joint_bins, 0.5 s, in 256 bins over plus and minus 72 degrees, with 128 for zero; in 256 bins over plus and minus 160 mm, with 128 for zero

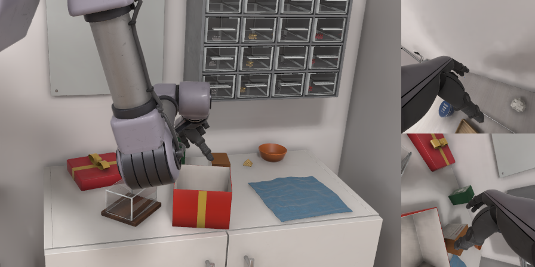R joints -3 15 99 13 -50 -41, 502 -378 117, 28 -41 -87, 83 56 1, 83, tips 15 -2 125, 25 96 126, 5 96 125, -11 40 66, -27 37 59. L joints -11 -2 111 -35 -82 71, 370 352 143, 9 -3 -100, -33 -94 0, 96, tips 15 12 123, 26 -105 124, 5 -106 125, -16 -106 122, -40 -102 103. Torso joints 601. Base. Camera -756 -413 666, 93 2 -37, 5 -100 5

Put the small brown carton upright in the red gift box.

135 115 116 85 125 170 220 128 128 128 128 128 128 128 128 128 128 128 128 128 128 128 128 128 128 128 128 128 255 128 128 128 128 128 128 128 128 128 128 128 128 128 128 128 128 128 128 128
